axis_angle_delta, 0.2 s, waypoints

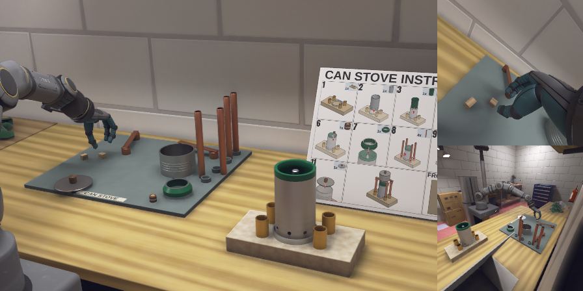R 676 238 63, 14 9 -99, 97 -21 12, 29, tips 13 19 104, 18 60 105, 4 60 106. Base. Camera -420 -670 573, 83 43 -36, 44 -90 -5

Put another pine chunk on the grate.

position: 0.4 0.5 -1.5; rotation: 0.54 -0.59 -0.60 0.8; gripper: 2.9; thumb: 0.0 -0.1 0.0; index: 0.0 0.0 0.0; middle: 0.0 0.1 0.0
